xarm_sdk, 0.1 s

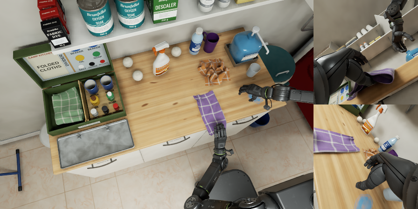R 576 -85 984, 7 5 -100, 83 56 8, 52, tips 13 7 105, 17 72 105, 3 72 105, -11 73 102, -23 74 92. L 470 103 933, 98 -18 -4, -3 1 -100, 49, tips 13 -6 105, 18 -67 105, 4 -69 105, -10 -72 102, -23 -67 92. Base. Camera 270 540 2077, 35 -12 -93, -30 -95 1
right.set_servo_cartesian([576.1, -84.6, 984.5, 175.2, -0.5, 124.0])
right.set_gripper_position(551)
right.move_thumb(12.6, 7.1, 104.9)
right.move_index(17.5, 71.7, 105.5)
right.move_middle(3.4, 72.2, 105.3)
right.move_ring(-10.5, 72.7, 101.9)
right.move_little(-23.2, 74.4, 91.9)
left.set_servo_cartesian([469.5, 103.0, 933.0, -92.0, 0.1, -100.6])
left.set_gripper_position(519)
left.move_thumb(13.0, -6.2, 104.7)
left.move_index(17.7, -67.0, 105.2)
left.move_middle(3.6, -69.1, 105.2)
left.move_ring(-10.3, -71.8, 102.4)
left.move_little(-22.9, -66.6, 91.6)
base.move(0.0, 0.0, 0.0)

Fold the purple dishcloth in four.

right.set_servo_cartesian([576.1, -84.7, 984.5, 175.2, -0.5, 124.0])
right.set_gripper_position(557)
right.move_thumb(12.7, 6.8, 104.9)
right.move_index(17.2, 71.0, 105.4)
right.move_middle(3.5, 72.1, 105.3)
right.move_little(-23.2, 74.9, 91.5)
left.set_servo_cartesian([469.1, 102.8, 930.5, -91.9, 0.0, -100.6])
left.set_gripper_position(435)
left.move_thumb(13.1, -10.2, 104.7)
left.move_index(17.7, -61.9, 105.2)
left.move_middle(3.6, -64.1, 105.3)
left.move_ring(-10.3, -66.8, 102.4)
left.move_little(-22.9, -61.7, 91.6)
base.move(0.0, -0.1, 0.0)
